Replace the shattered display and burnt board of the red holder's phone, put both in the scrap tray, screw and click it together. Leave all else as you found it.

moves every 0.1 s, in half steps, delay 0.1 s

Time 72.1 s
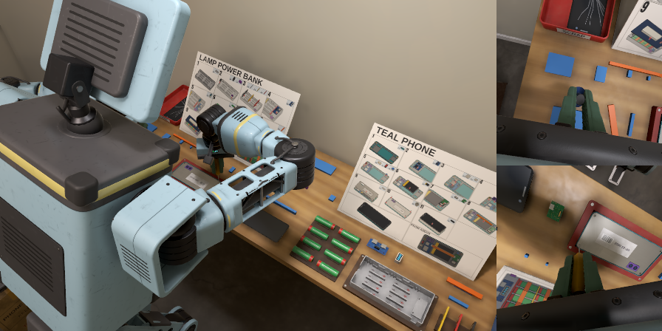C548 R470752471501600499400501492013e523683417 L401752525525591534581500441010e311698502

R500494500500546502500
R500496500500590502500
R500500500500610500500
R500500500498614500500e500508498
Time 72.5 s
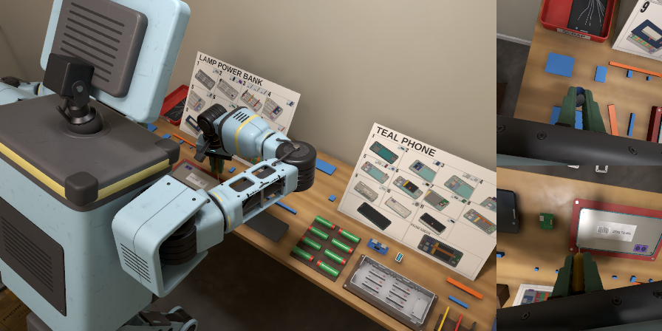C548 R470751471500600500406500535013e523684416 L401752525525590534581500441010e311698502

R500500500498616502500
R502500500500616500500
R502502498498616500500e501510496
R500500498498614502500
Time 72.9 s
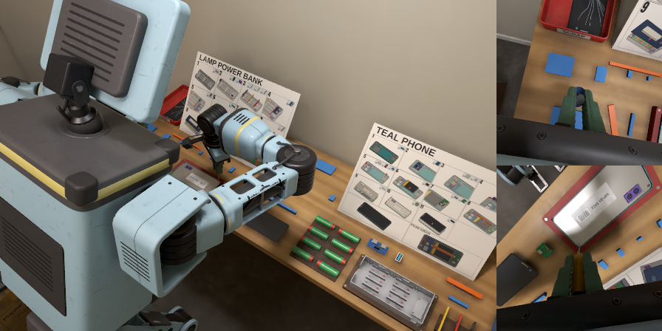C548 R471751471501600500465500594013e523686416 L401752525525591534581500441010e311698502

R498500498498616502500
R498500498500616500500
R500500500500616500500e498512498
R500500500498614500500
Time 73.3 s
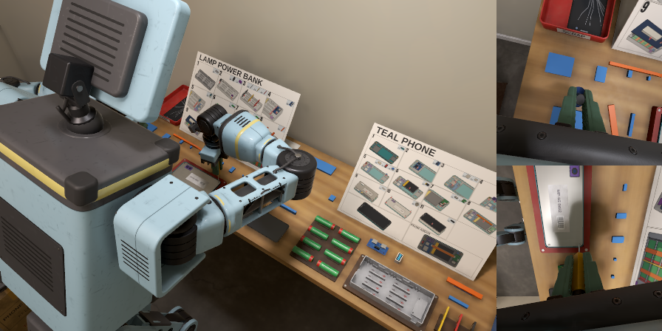C548 R470751471501600500558500582013e523690415 L401752525525590534581500441010e311698502

R500500500498614502500
R500502500500616502500
R500500500500616500500e499516496
R500500500500616500500
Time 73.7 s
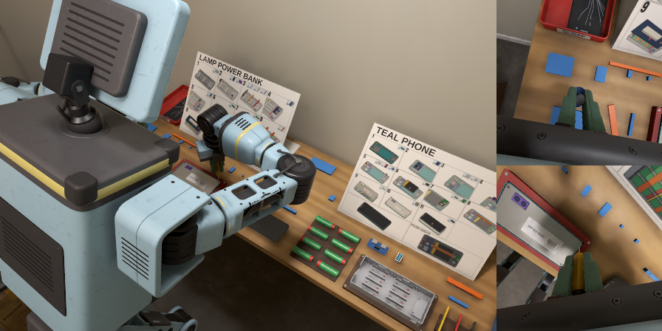C548 R470751471500600500598500521013e523693414 L401752525525591534581500441010e311698502

R498500500498614502500
R498500500500616502500e496518498
R500502500500616502500
R500500500500616502500
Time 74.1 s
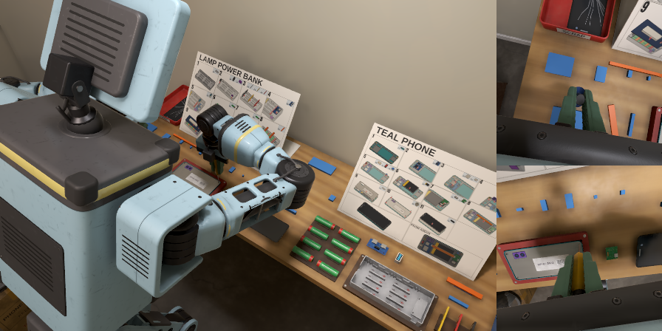C548 R470751471500600500573500432013e522698413 L401752525525591534581500441010e311698502

R500500500498616502500e492520497
R500502502498608500500
R500506502500568500500
R498508500500516500500
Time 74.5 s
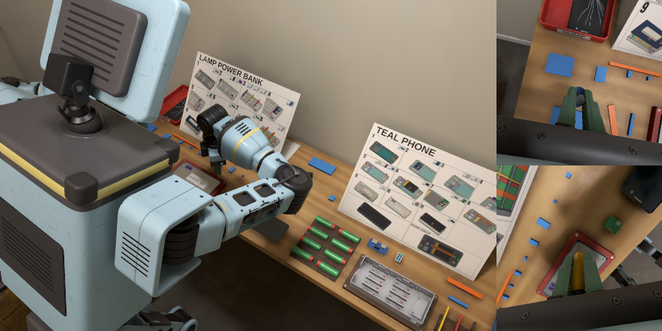C548 R470751471501600500513499401013e520701413 L401752525525590534581500442010e311698502

R498508498502456500500
R500508498500408500500
R500508498500388500500e508476503
R500508498500382500500e507474505
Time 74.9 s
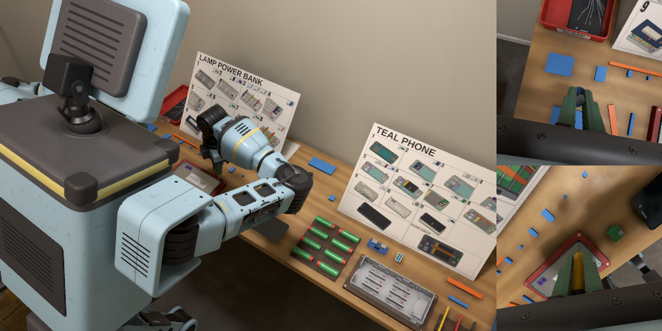C548 R470751471501600500550500413013e521701413 L401752525525590534581500441010e311698502

R500508498500382500500e505478505
R500508498500382500500e503482504
R500508498500382500500e503482504
R500508498500382498500e503484504
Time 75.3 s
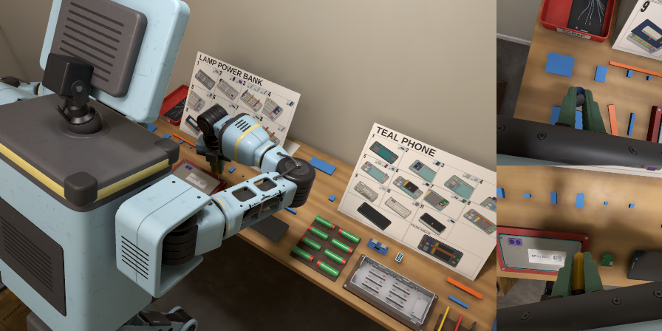C548 R470751471500600500600500491013e523694414 L401752525525591534581500441010e311698502

R500508500500382498500e501484504
R500508500500382500500e501484504
R500508500500382500500e501484504
R500508500500382500500e501486504
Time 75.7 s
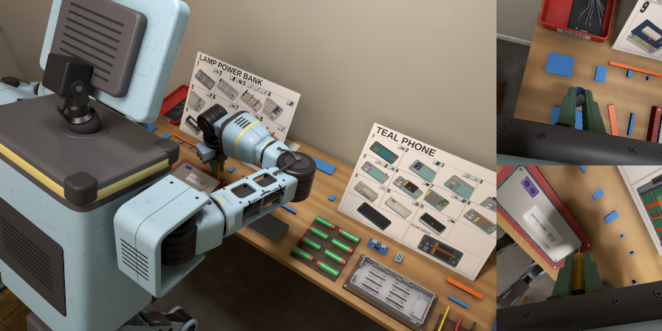C548 R470751471500600500572500570013e523690415 L401752525525591534581500441010e311698502

R500508500502382498500e501486504
R500508500502380498500e502488502
R500508500502380500500e500488502
R500508500500382500500
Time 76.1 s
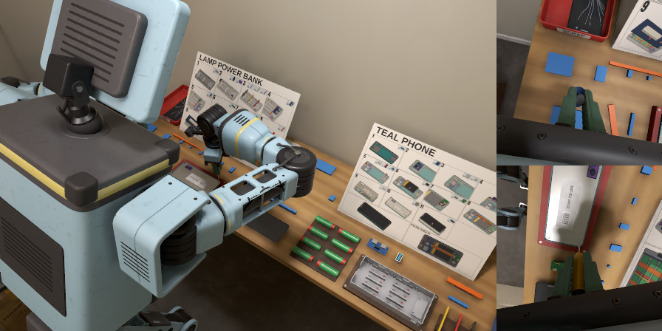C548 R471751471500600500494500600013e523687415 L401752525525590534581500442010e311698502

R500508500500382498500
R498508500502382498500
R498508502502382500500
R498508502502384500500e499486504
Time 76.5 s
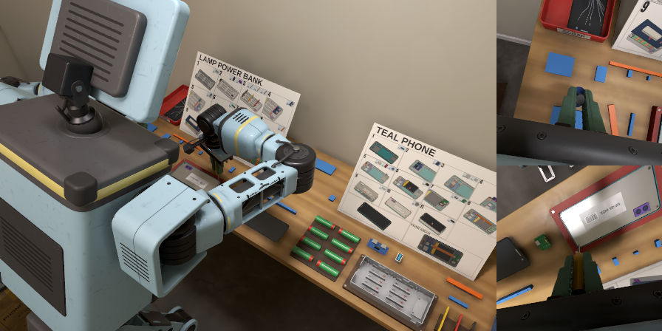C548 R470751471501600500421501561013e523685416 L401752525525590534581500441010e311698502

R498508502502382500500e499484504
R498508500502388500500
R498508500502428500500
R498508500502472502500
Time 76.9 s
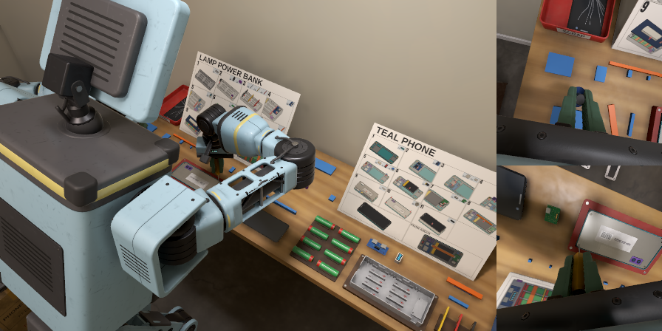C548 R470751471501600500400501494013e523682417 L401752525525590534581500441010e311698502

hold
R498508502500498502500
hold
hold
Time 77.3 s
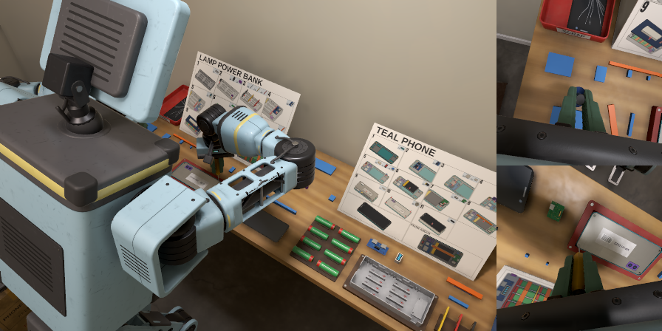C548 R470751471501600499400501492013e523682417 L401752525525590534581500441010e311698502

R498500500
R498492500
R500488502
R500488502502508502500
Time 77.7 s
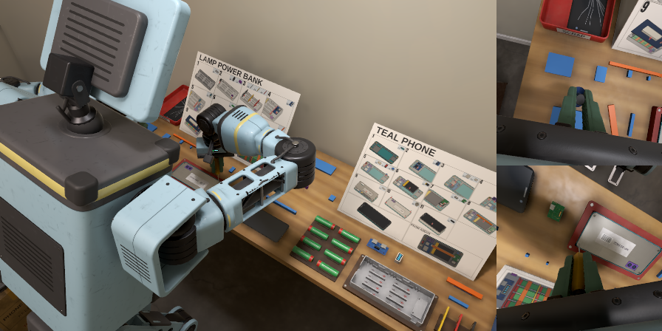C548 R470750471501600500400501492013e523682417 L401752525525591534581500441010e311698502

R500492500500548500500
R500494498498590500500e500502500
R500498500498610500500
R502500500500614502500
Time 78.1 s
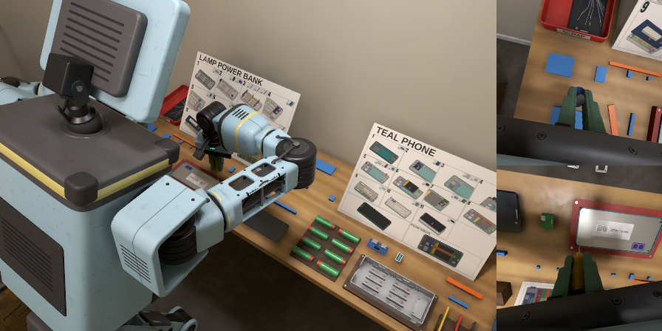C548 R470749471501600500411501545013e523682417 L401752525525591534581500441010e311698502

R502500498500616502500e502508496
R502500498498616500500
R500500500498614500500
R498500500498614502500
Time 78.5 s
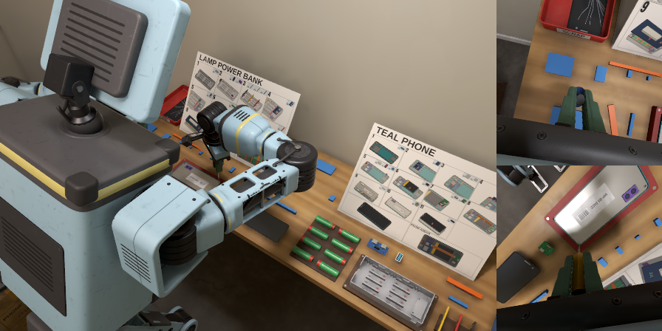C548 R471749471501600500476500597013e524684416 L401752525525591534581500441010e311698502

R500502498498616502500e501510496
R500502498500616500500
R500500498500614500500
R498500498498614502500e500512498
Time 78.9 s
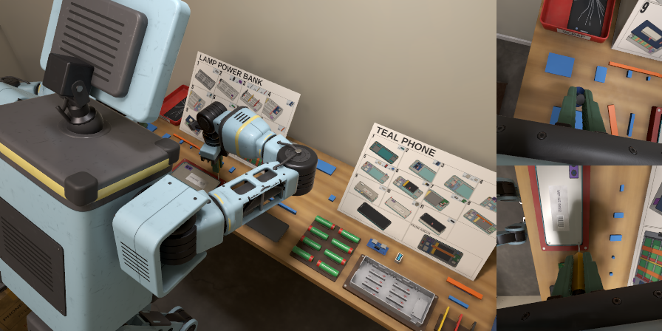C548 R470749471501600500549499587013e524686415 L401752525525590534581500441010e311698502

R500500500498614502500
R500500500498616500500
R498500500500616500500
R498500500500616500500e498514498
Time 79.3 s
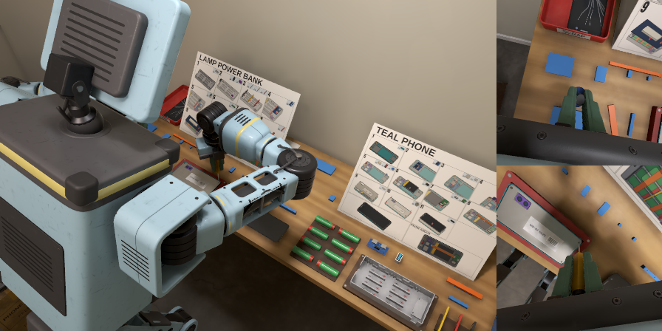C548 R470749471501600500599499510013e523691415 L401752525525591534581500441010e311698502

R498500500500614502500
R500500502500614502500
R500502500498614502500e496516498
R500500500498614502500
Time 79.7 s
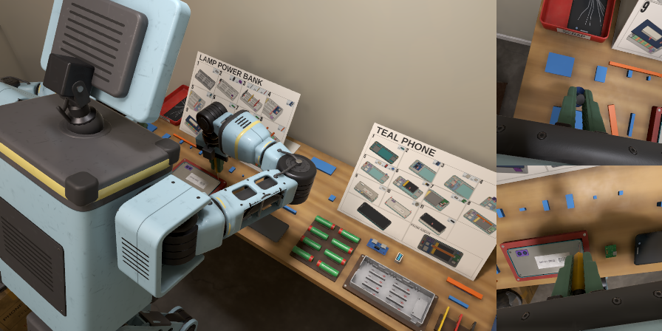C548 R470749471500600500580500440013e523693414 L401752525525591534581500441010e311698502

R500500500500616500500
R500500500500608500500
R498500500500568500500
hold
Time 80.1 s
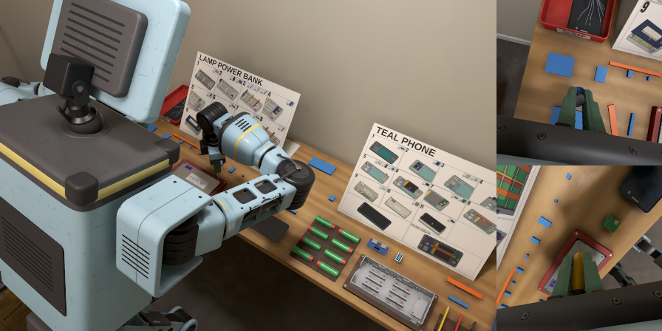C548 R470749471500600500510500401013e522698413 L401752525525591534581500441010e311698502

R500502500500504500500
hold
hold
R500506500
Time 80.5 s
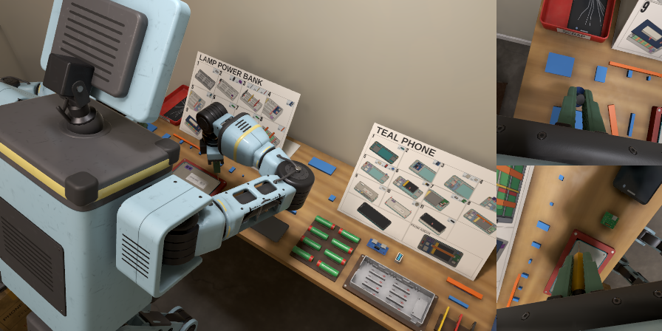C548 R470749471500600500508500400013e522698413 L401752525525591534581500441010e311698502

R500514500e500498500
R500514500
R502508502
R500506500
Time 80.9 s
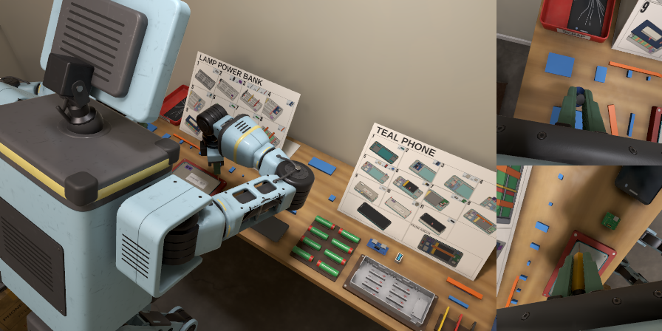C548 R470751471500600500508500400013e522698413 L401752525525590534581500441010e311698502

R500506500500492500500
R500506500500452500500
R500508500500410500500
R500508500500390500500
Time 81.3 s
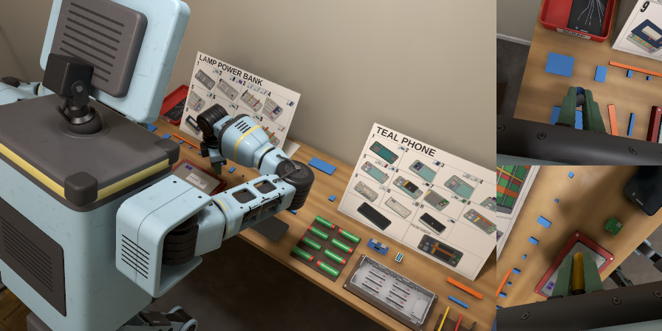C548 R470751471500600500541500409013e522697414 L401752525525590534581500441010e311698502

R500508498500384498500e505480505
R500508498502384498500e505478505
R500508498500382500500e504480502
R500508500500384500500e502484502
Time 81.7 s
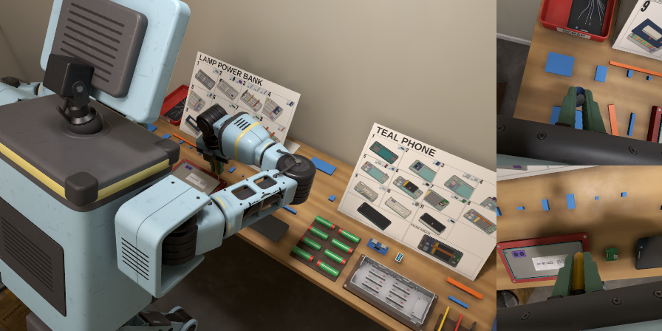C548 R470751471501600500592499461013e523693414 L401752525525591534581500441010e311698502

R500508500500384500500e501486504
R500508500500382498500e501488504
R500506500500382498500e499488504
R500506500500382500500
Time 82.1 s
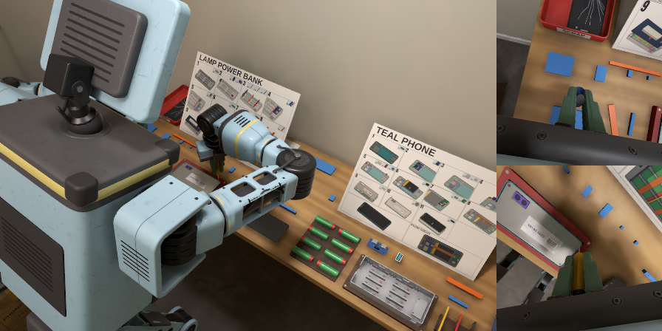C548 R470751471501600500590499544013e523690415 L401752525525591534581500441010e311698502

R500508500500384500500
R500506500502384500500e501486504
R500506500502384500500
R500508500502384498500
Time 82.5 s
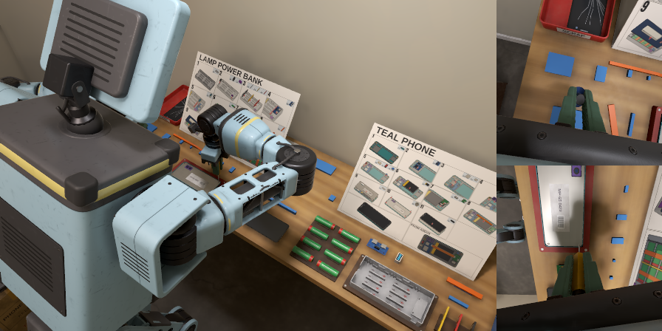C548 R471751471500600500526500597013e523687416 L401752525525591534581500441010e311698502

R500506500502382498500e498486504
R500506500500382500500
R500508502500382500500
R498506502502384498500
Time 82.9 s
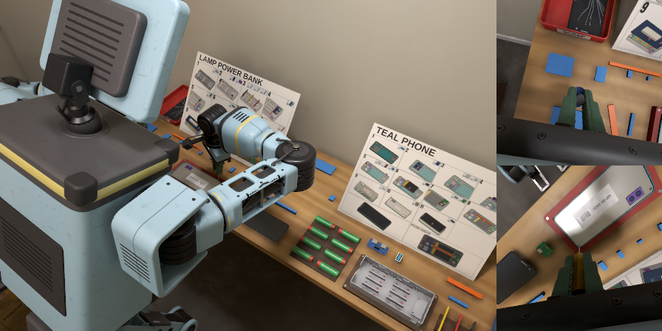C548 R471751471500600499435501576013e523683417 L401752525525590534581500441010e311698502

R498506500502384498500e499488504
R500508500502382500500
R500508500502390500500
R500508500502430500500
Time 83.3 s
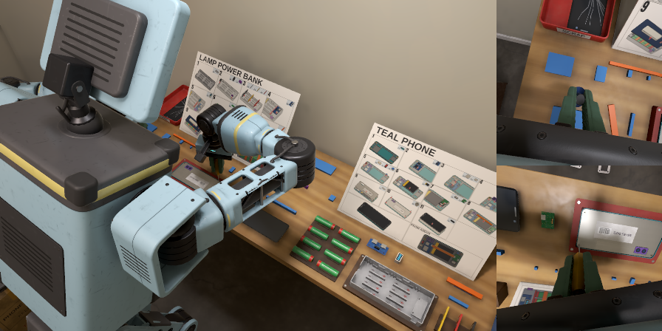C548 R470751471501600500400501503013e523681417 L401752525525591534581500441010e311698502

hold
hold
hold
R500500502
R500496502500506502500
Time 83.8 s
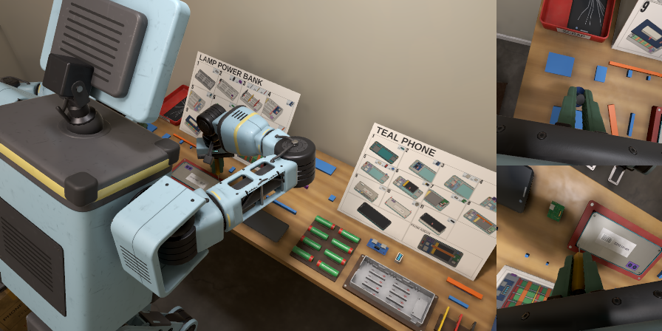C548 R470751471501600500400501492013e523681417 L401752525525591534581500441010e311698502

R500494502500546502500e500496500
R500496500500590500500
R500498500500610500500
R500502498500614502500e500508498
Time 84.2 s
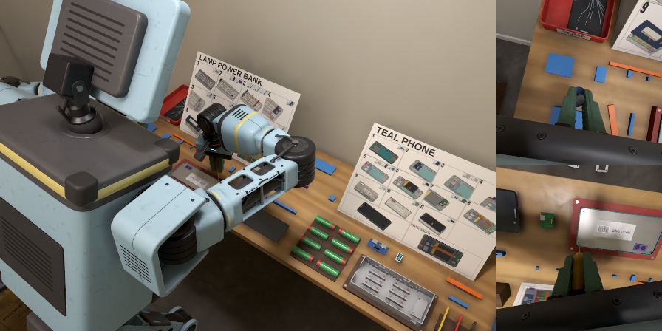C548 R470751471501600500411501545013e523682417 L401752525525590534581500442010e311698502

R500500500500616500500
R500500500498616500500
R500502498498614502500
R500500498498614502500e501510496
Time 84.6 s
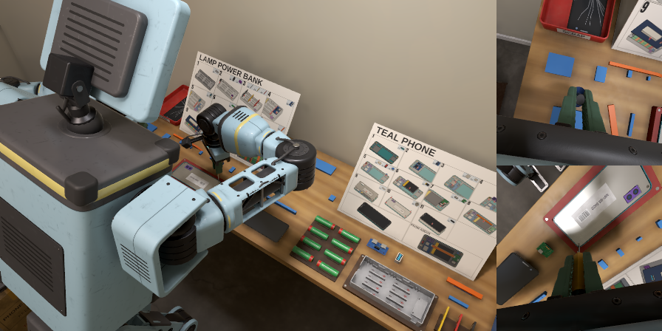C548 R470751471501600500465501594013e523683416 L401752525525590534581500441010e311698502

R500500498498616500500
R500500500500616500500
R498502500500614500500e500512498
R500500500500614502500
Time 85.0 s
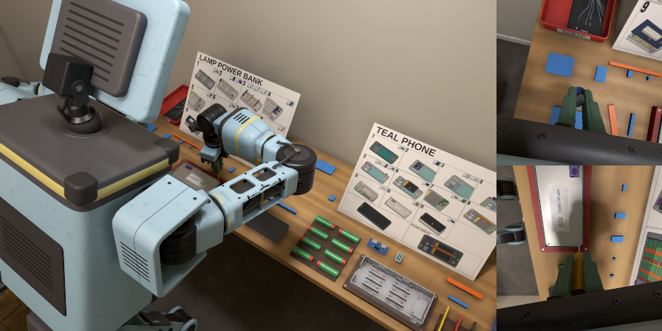C548 R471751471501600500548500588013e523686416 L401752525525591534581500441010e311698502

R500500500498616502500
R500500498498616502500e498514498
R498500500500616500500
R500500500500616500500
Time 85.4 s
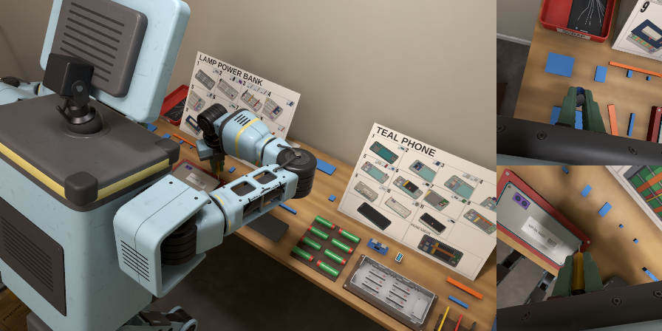C548 R470750471501600500599499511013e523689415 L401752525525591534581500441010e311698502

R500502500498616502500e498514498
R500500500498616502500
R498500500500614500500
R500500500500616500500
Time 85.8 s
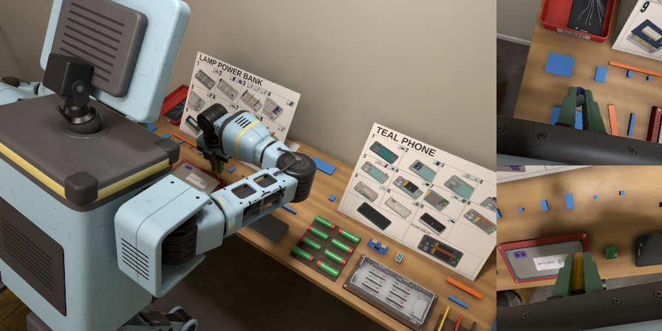C548 R470751471500600500573499432013e523693414 L401752525525591534581500441010e311698502

R500500500500616500500e496516498
R500502502500608500500
R500504502500566500500
R500508500500516500500
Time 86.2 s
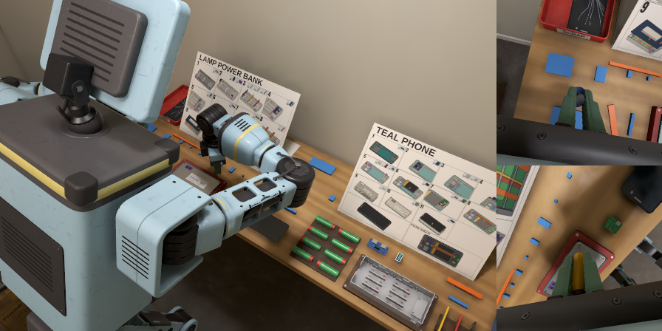C548 R470751471501600500511500401013e522697414 L401752525525591534581500441010e311698502

R500506500500458500500
R500504500500410500500e504482502
R500504498500388500500
R500504498500382500500
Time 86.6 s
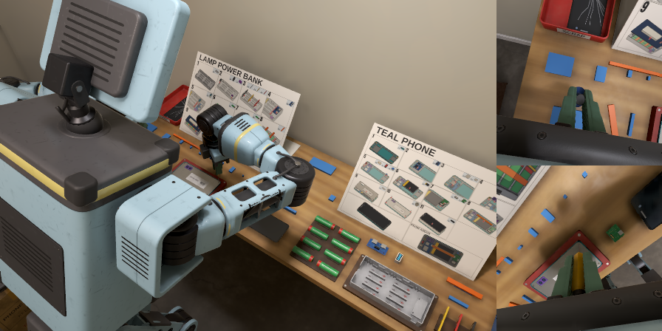C548 R470751471501600500550499413013e522695414 L401752525525590534581500441010e311698502

R500504498500382500500
R500504498500382500500e503480504
R500504500500382498500
R500504500500382498500
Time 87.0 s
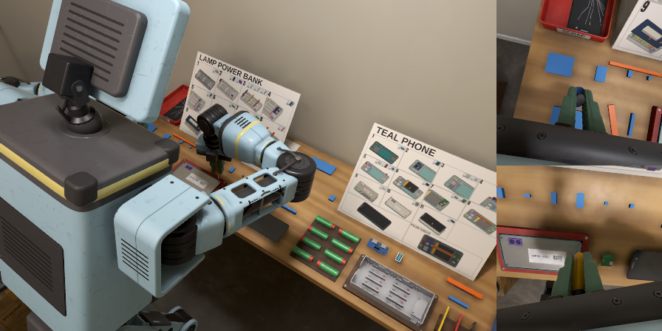C548 R470751471501600500600499492013e523690415 L401752525525591534581500441010e311698502

R500504500500382500500e501484504
R500504498500382500500
R500504500502382500500
R500504500502384498500e502484502
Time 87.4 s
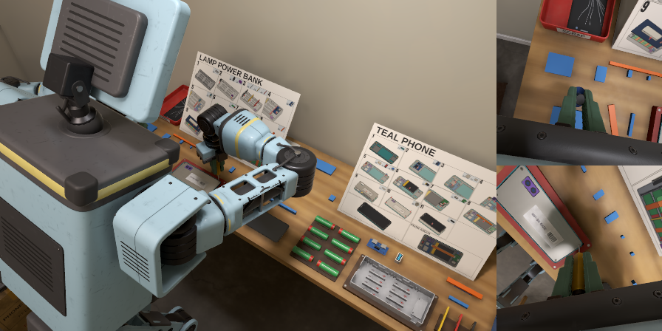C548 R470751471500600500571500570013e523687415 L401752525525591534581500441010e311698502

R500504500500384498500
R500504500500384498500
R500504500500382500500
R500504500500382500500e500486502
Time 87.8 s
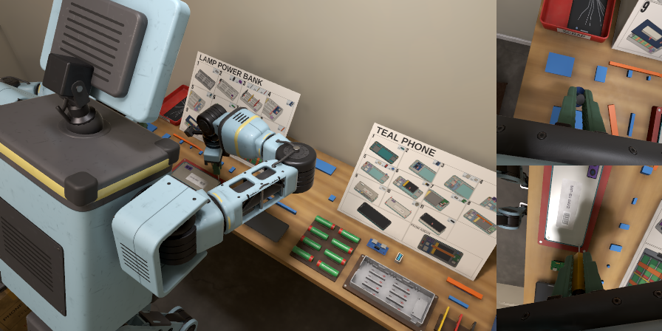C548 R470751471501600500494500600013e523685416 L401752525525591534581500441010e311698502

R500504500502382500500
R500504500502384498500
R500504500502384498500
R500504502500384500500e499486506
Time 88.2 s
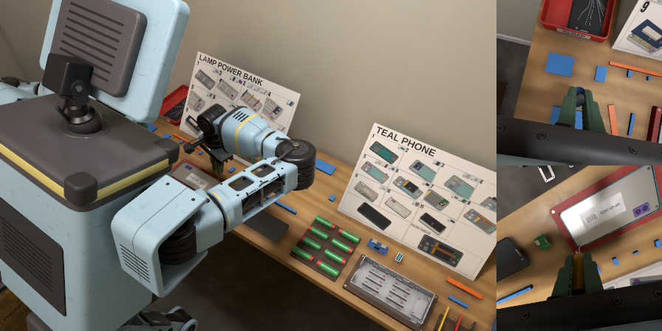C548 R470751471501600500421501561013e523682417 L401752525525591534581500441010e311698502

R500504502500382500500
R498504500502390500500
R498504500502430500500
R500504500502472500500
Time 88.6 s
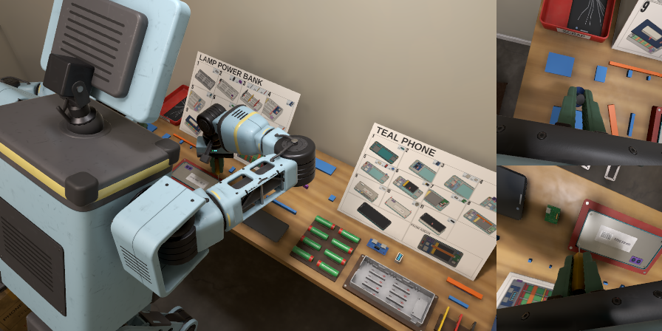C548 R470751471501600499400501494013e523680417 L401752525525591534581500441010e311698502

hold
hold
R500500502
R500496502500508500500
R500494500500546500500e500496500
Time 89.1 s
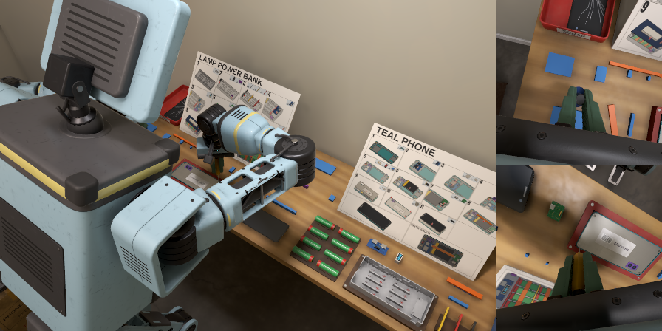C548 R470751471501600500400501492013e523680417 L401752525525591534581500441010e311698502

R500496500500590502500
R500500500500610502500
R502502500500614500500e500508498
R500500500500616500500
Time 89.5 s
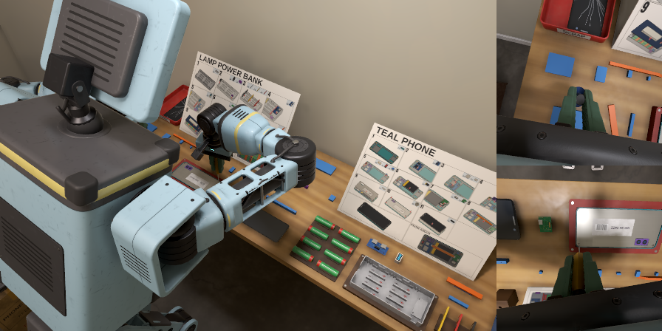C548 R470751471500600500416500554013e523681417 L401752525525591534581500441010e311698502

R500500498498616500500
R500500498498614502500e500508498
R500500500500614502500
R500500500500616500500
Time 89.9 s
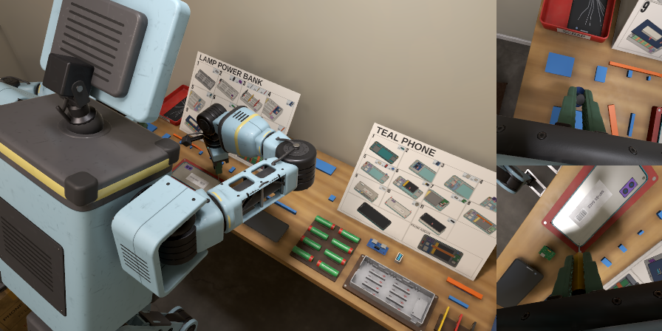C548 R471751471501600500475501597013e523683416 L401752525525591534581500441010e311698502

R500502498498616500500e500510498
R500500500498616502500
R500500500498614502500
R500500498500614500500e500512498
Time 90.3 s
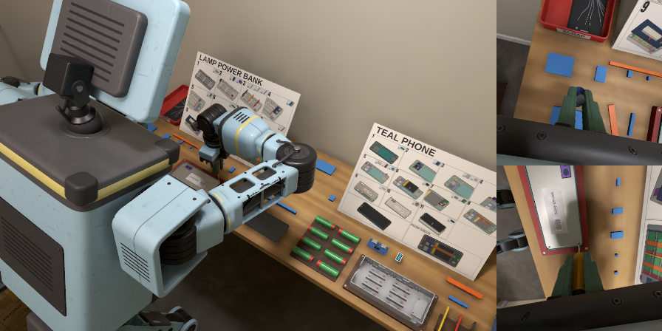C548 R471751471500600499566500575013e523686416 L401752525525591534581500441010e311698502

R498500500500614500500
R498500500500616502500
R500500500498616502500e498512498
R500500500498616500500
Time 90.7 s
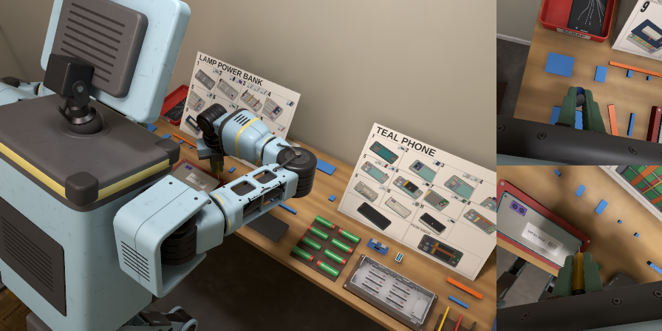C548 R470751471500600500600500500013e523689415 L401752525525591534581500441010e311698502

R500500500500614500500
R498502500500614500500
R500500500500616502500e498514498
R500500500500616502500
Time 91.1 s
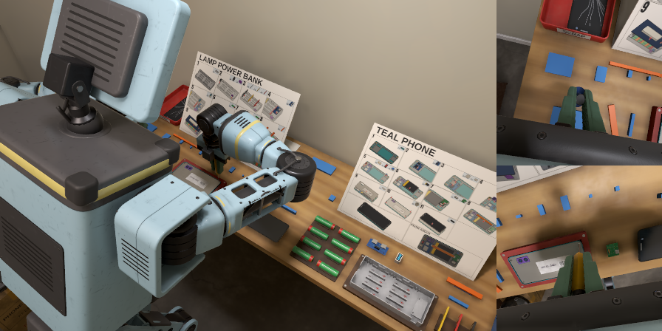C548 R470751471501600500566499425013e523693414 L401752525525591534581500441010e311698502

R500500502500608500500
R500504500498568500500
R500508500500518500500
R500506500500456500500
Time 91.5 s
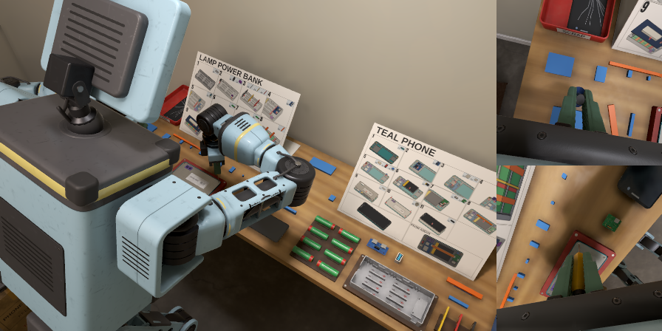C548 R470751471501600499510499401013e522695414 L401752525525591534581500441010e311698502

R500504498500408500500e504482502
R500504498500388500500
R500504498500384500500
R500504498500384498500e501480504
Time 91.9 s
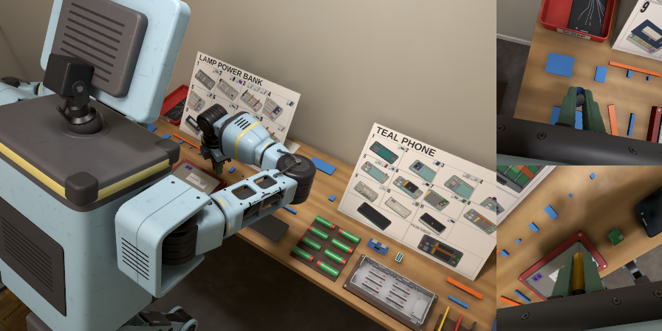C548 R470751471500600500559500419013e523693414 L401752525525590534581500442010e311698502

R500504498500382498500
R500504500500382500500
R500504500500384500500
R500504500500384498500e501482504
